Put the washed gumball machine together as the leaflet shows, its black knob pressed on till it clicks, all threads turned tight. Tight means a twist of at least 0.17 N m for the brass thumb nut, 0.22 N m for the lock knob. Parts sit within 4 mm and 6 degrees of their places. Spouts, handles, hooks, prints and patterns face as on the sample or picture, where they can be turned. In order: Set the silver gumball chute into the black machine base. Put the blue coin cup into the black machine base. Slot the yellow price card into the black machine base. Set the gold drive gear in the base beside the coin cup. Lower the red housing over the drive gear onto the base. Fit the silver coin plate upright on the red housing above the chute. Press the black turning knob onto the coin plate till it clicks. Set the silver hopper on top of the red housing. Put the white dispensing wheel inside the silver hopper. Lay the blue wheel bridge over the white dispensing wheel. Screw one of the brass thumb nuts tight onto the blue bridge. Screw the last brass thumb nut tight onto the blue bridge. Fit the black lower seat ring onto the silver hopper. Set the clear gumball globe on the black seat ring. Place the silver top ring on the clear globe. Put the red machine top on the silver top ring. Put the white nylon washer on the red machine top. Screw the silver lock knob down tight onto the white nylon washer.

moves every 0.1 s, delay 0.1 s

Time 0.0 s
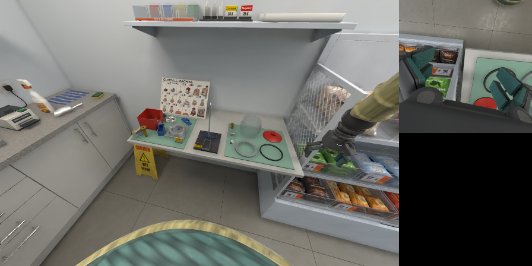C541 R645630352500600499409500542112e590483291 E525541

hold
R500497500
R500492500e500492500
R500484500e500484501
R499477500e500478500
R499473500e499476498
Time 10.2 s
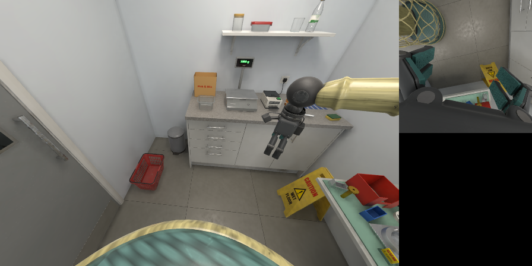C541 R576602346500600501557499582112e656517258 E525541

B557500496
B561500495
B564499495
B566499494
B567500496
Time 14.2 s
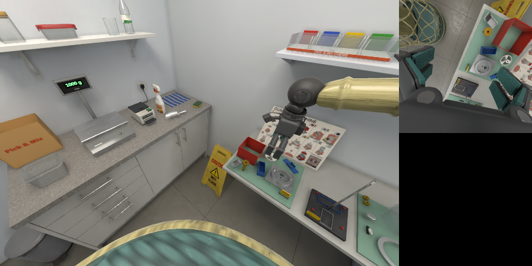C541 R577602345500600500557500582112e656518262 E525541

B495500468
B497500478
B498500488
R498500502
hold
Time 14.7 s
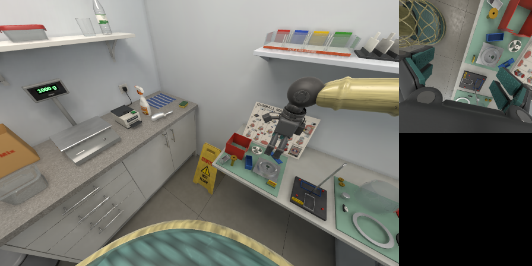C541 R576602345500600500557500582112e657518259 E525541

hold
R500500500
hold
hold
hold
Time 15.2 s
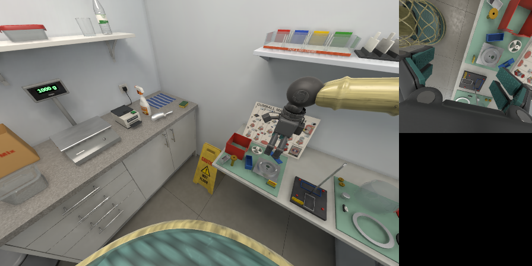C541 R576602345500600500557500582112e657517259 E525541

E499500
E484501
E456503
E421506
E394507
E383508
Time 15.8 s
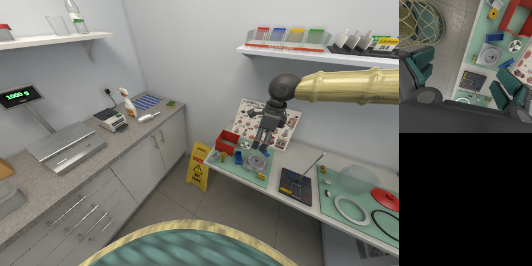C542 R558602355500600500545500589112e651517282 E517542

E391507
E417506
hold
hold
hold
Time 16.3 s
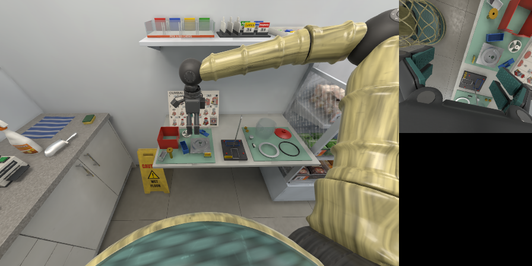C544 R490601368500600500495500600112e606517350 E488544

hold
hold
hold
hold
R498494500500499500460
R496491501499498500460
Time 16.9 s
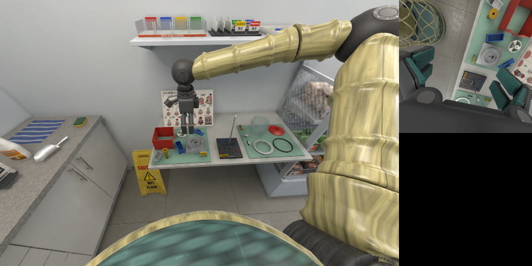C544 R486601368500600500492500600112e603516353 E486544

R488501503498493500460
R479517506497487501460
R468531510496481502460
R462540514495477503460
R459544514495475504465
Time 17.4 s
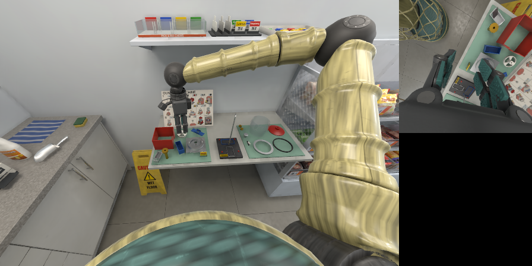C544 R476608371499600494470505595037e595521358 E486544

R458546513495475504500
R459547513495476505500
R459548514495476506500
R460549514495477506500
R461550514496477506500
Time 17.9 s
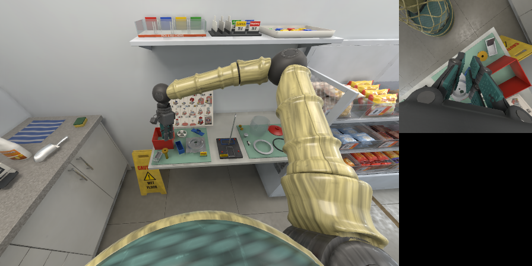C544 R454633379496598482431510571014e574541373 E486544

R460549514496477507500
R460548513496477508500
R461547513496477509500
R463544513497479508500
R471536510498484507500
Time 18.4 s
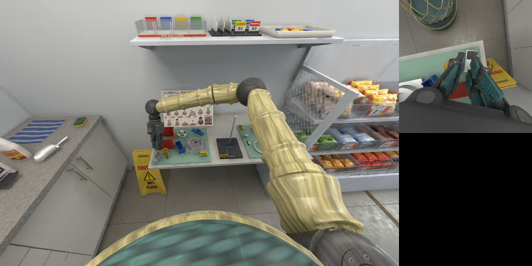C544 R433658386493595471407504535014e552567379 E486544

R481528506499489505500
R491518504
R497511501501498501500
R500505501
hold
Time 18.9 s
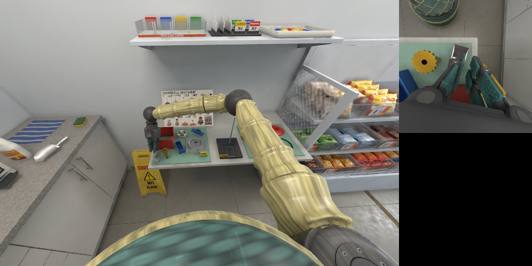C544 R426670388493595468402500522014e542579379 E486544

hold
hold
R499509499
R499519499
R499526500
R499524501500500501500
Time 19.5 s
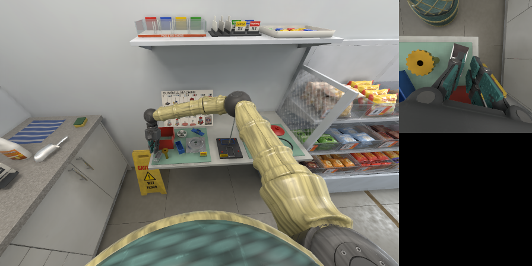C544 R425674388492595468402499522014e542582379 E486544

R499518500
R500512499500500500500
hold
hold
R500500500500500500486
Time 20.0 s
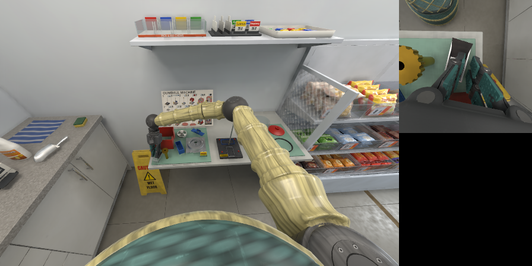C544 R425683388492594468402499522014e540587379 E486544

R500500500
hold
hold
hold
hold
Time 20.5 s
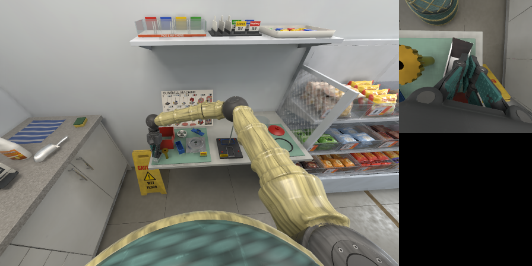C544 R425683388492594468402499522003e540587379 E486544

R500490499
R500478499
R501461500
R502449499500501500500
R504440499500503499500
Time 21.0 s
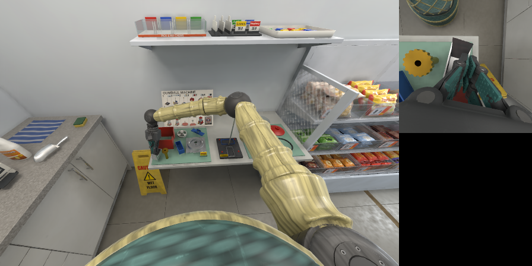C544 R425671388492595469402499522003e542582379 E486544

R508437498500505498500
R513438497501510496500
R520443496501515495500
R528463494502522493500
R536485494502527492500
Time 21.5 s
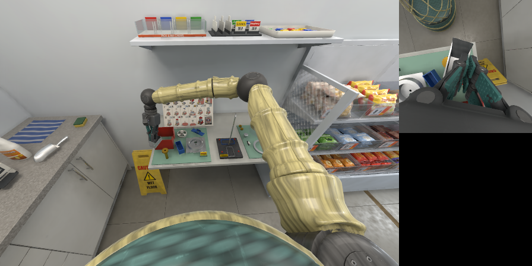C544 R433640387492596473408503540003e552561379 E486544

R540503494503530492500
R541511495503531492500
R542515496504532493500
R543514498504532493500
R544514501504532494500
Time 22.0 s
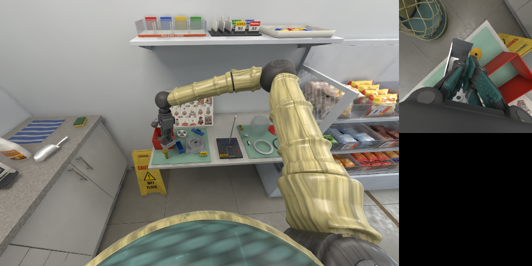C544 R454643384492598484446509583003e570549375 E486544

R546514503505532495500
R548515507506531496500
R550515510507531497500
R553515514507532498500
R556515516507532500500
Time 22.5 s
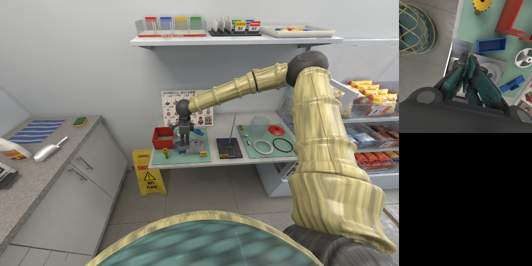C544 R480651388494600499502501600003e589542369 E486544

R558515515507531501500
R558515512507531501500e545504481
R558515509506532502500e547508479
R557514506506532503500e548511477
R557513504506532504500
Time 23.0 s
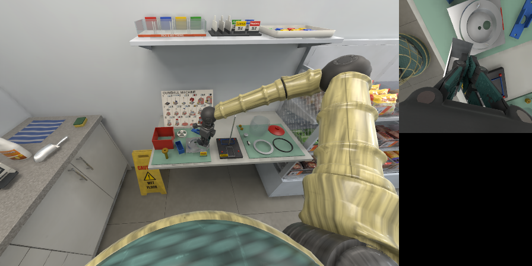C544 R511660395495599514557491581003e613542359 E486544

R558514502506532505500
R558514501506532506500
R558514500505531507500
R556513499505530507500e549528460
R551512498505527507500
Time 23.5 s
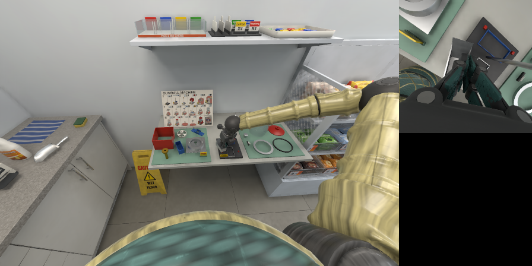C544 R543668396496596527593494535003e640552342 E486544

R540511498504521506500
R527510498502515504500
R513509499501508502500
R503508500
R499505500
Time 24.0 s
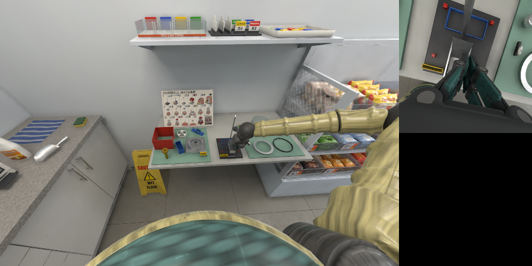C544 R558673395497594533600501506003e655562328 E486544

hold
hold
hold
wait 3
R499498500
hold
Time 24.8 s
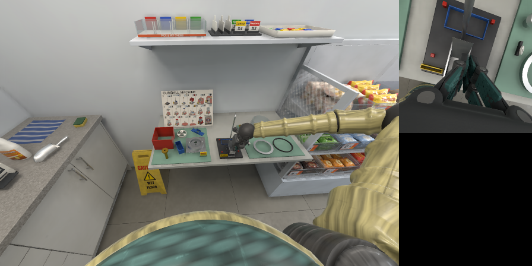C544 R558674395497594533600501507003e655562328 E486544

hold
hold
R498504498
R498508497499500500500
R498510497
R499509499
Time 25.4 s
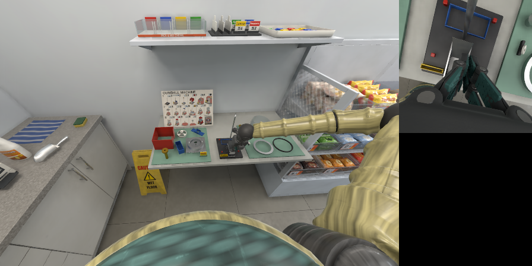C544 R558676395497595532600501507003e654563329 E486544

R500508499
R500506499
hold
R499501500
hold
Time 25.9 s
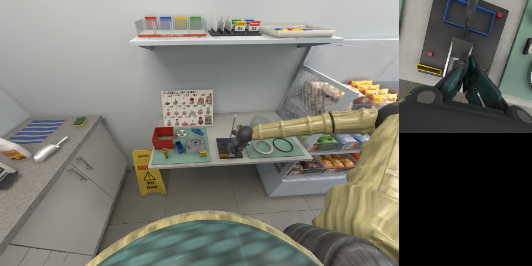C544 R558680395497595532600501507003e653564331 E486544

hold
R500499499500500500510
R500499499500500500505
hold
hold
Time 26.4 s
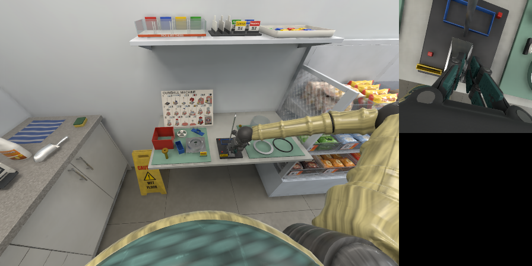C544 R558680395497595532600501507015e653564331 E486544

R499499500
R499491500
R499482500
R498476499
R493476500500499500503
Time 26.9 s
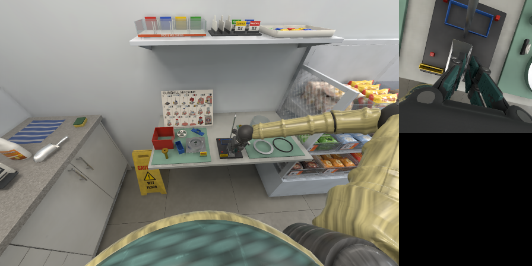C544 R558676395497595532600501507011e654562329 E486544

R481484502500498500500
R467493504500496499500
R453497505500495499496e467490536
R443497506500493500500
R439496506500493501500
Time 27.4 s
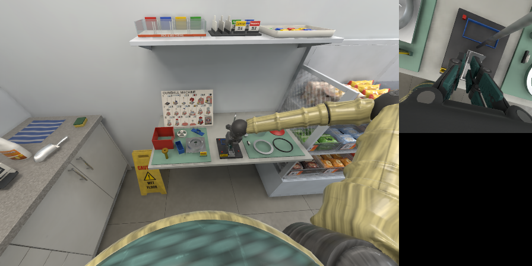C544 R545669396496595532599501512010e646557338 E486544

R438495507501493500500
R438496506501492500500
R437496506500492501500
R438496506500492501500e451496529
R439496506501492500500e450499527
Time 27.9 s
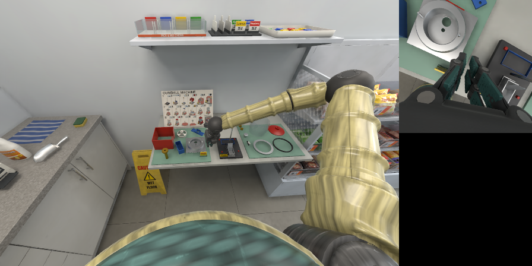C544 R512667399491595531597501525010e619552358 E486544

R439496507501493500500
R439495507501493501500
R444496506501493501500
R452497505501494501500
R466500504501496501500
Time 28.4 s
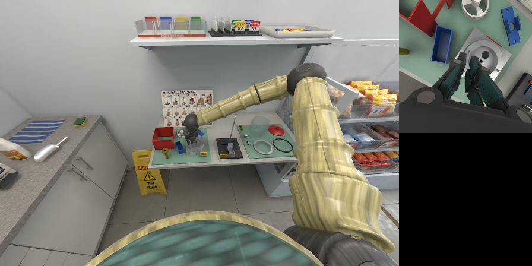C544 R480666403487594531592500538010e591551371 E486544

R479504502501497500500
R490507501
R497508500
hold
hold
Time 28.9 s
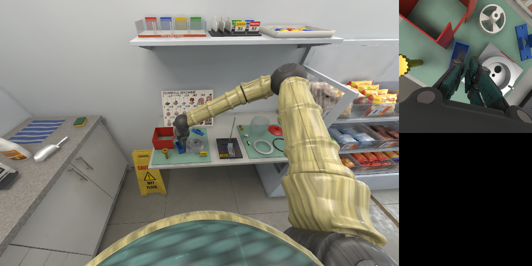C544 R469668404485594531591500542010e581552374 E486544

R500500500
hold
hold
hold
R501500500
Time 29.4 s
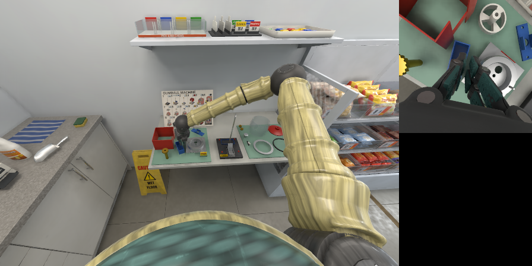C544 R469669404485594531591500542010e581553374 E486544

hold
R501500500
hold
hold
hold
R499510500
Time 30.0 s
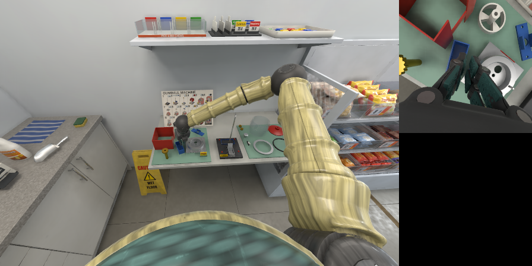C544 R469669404485594531591500542010e581553374 E486544

R499520501
R500527501
R500525500
R499519499e497517503
R499512499e499513502
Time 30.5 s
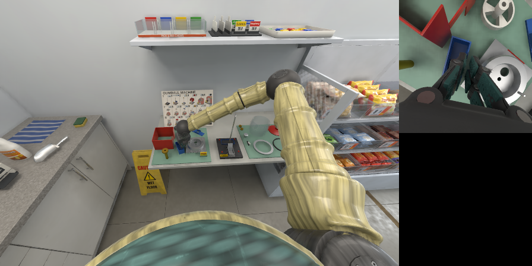C544 R469679404485594531591500542010e579558375 E486544

R500506500e499506501
Re500501500
hold
hold
hold
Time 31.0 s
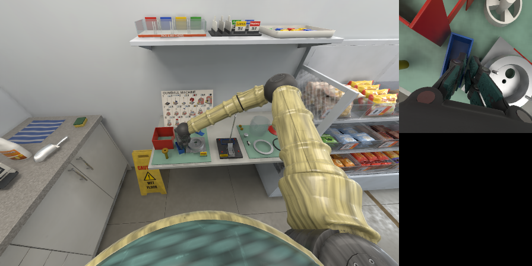C544 R469682404485594531591500542010e579562376 E486544

R500500499500501500490
hold
R499500500
hold
hold
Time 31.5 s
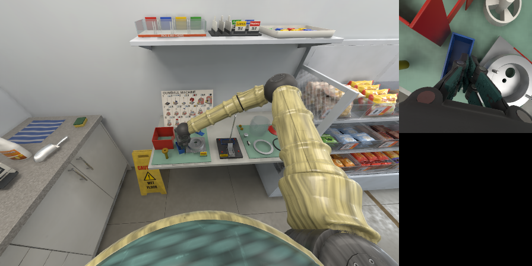C544 R469682404485594531591500542002e578562376 E486544

hold
R500490500
R502480500500499500500
R507472502499498501500
R515469505498496501500
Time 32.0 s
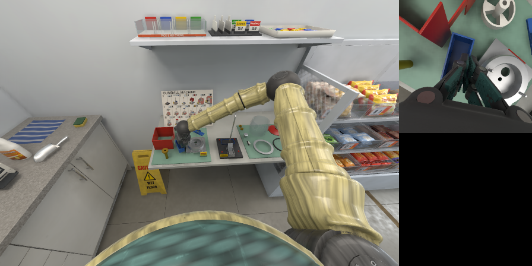C544 R470677404485594531590500543002e580559375 E486544

R528467511497492500500
R539468516496488500500
R546470522496484500500
R550475526497482500500e552497478
R552483530498480500500e549507479
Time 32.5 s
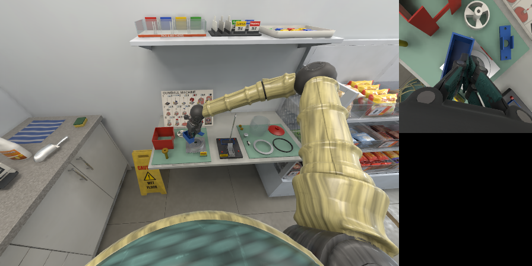C544 R488660413479595522580504560002e599549368 E486544

R553492533499477499500e543512481
R552501534501476499500e534517485
R551509533502475499500e530523487
R553514528503474499500
R556516520503474500500
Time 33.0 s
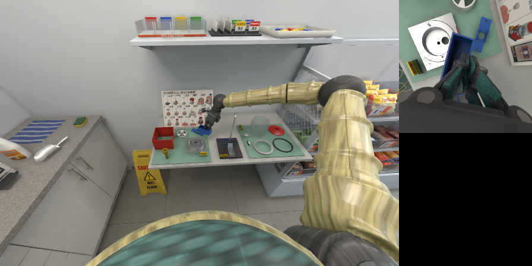C544 R516659430473596511547503588002e621557358 E486544

R558517508503474501500
R558518496503475502500
R554516486502478502500
R547514480502482502500
R535512481501487501500
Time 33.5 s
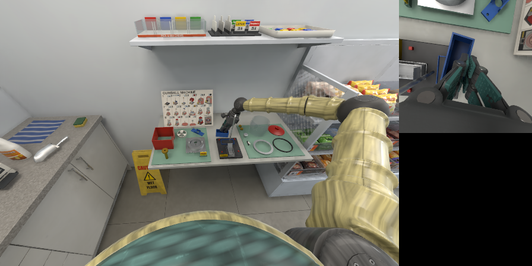C544 R546668430466594502506500600002e638568347 E486544

R522510486500491501500
R510509493
R502509498
R499505499
R499501499
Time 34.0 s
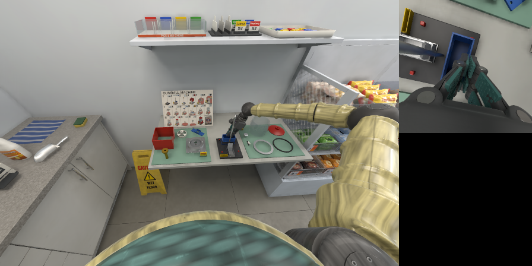C544 R555674425465594499495499600002e646572340 E486544

hold
hold
R500500500500499500500
hold
R499502499
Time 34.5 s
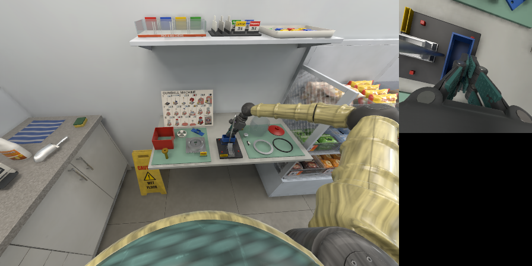C544 R555674425465594499494499600002e646572340 E486544

R497505499499500498500
R497508499
R498509499
R499509499
R500507499
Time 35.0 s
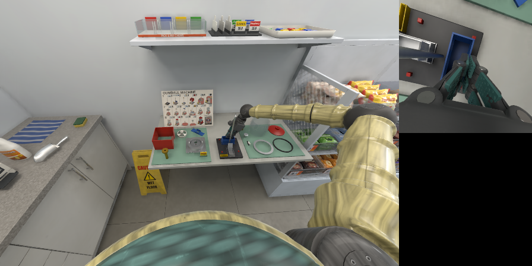C544 R554678425467594498494500600002e644573342 E486544

R500505500
hold
hold
R499502499500500499510
R499502499500500499505
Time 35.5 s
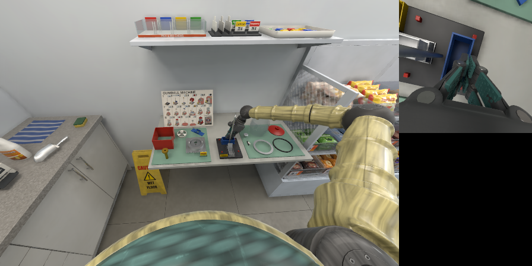C544 R554679425466594498494500600002e644574342 E486544

hold
hold
R500497500
R500489500
R499480500
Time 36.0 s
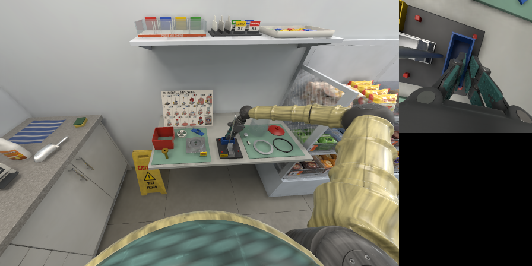C544 R554679425467594498494500600011e643574342 E486544

R497473500
R492469502500500498500
R478469505500500495500
R463469506500500493533
R451472499500500490500
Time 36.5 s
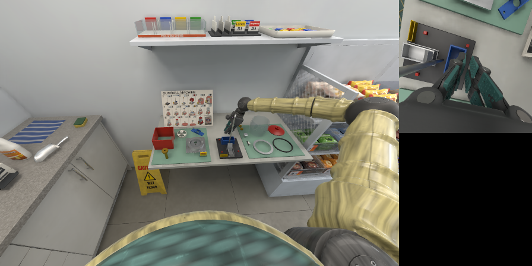C544 R548665427471596498494500600011e642568343 E486544

R447476488501499489500e466477525
R451488470501499490500e472482519
R457503455501500491500e478487514
R460512449501500492500
R460515449500500493500
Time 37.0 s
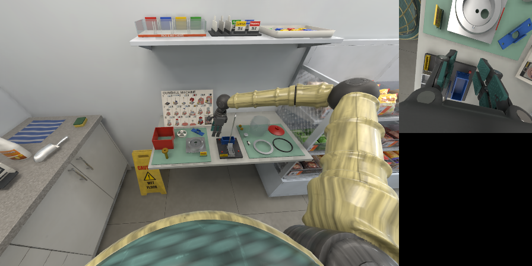C544 R524659413489599500494500600044e627557354 E486544

R460515452500500494500
R463515455500500494500
R472513466500500496500
R482512478500500497500
R491511489
